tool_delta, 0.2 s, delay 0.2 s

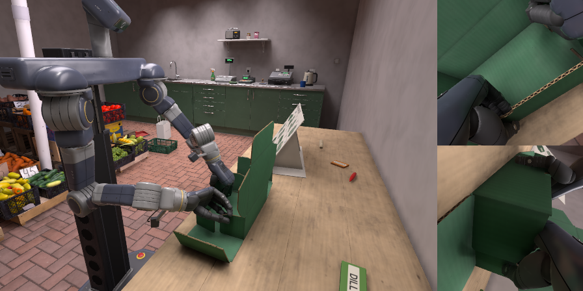R 26 442 581, 84 43 -33, 38 -3 93, 0, tips 13 42 124, 19 54 126, 3 55 126, -12 43 119, -28 49 110. L 0 480 759, -20 98 9, -88 -22 42, 0, tips 14 -39 123, 17 -52 124, 2 -53 125, -12 -52 122, -28 -50 110. Base. Camera 503, 0 34 94, 100 -1 0

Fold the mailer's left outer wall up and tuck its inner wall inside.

R515499506500501499500t506528486i501482492m502490495r499503502l500501500 L499500501499500499500t504475488i503514494m502510495r501505498l500499500 B500500500
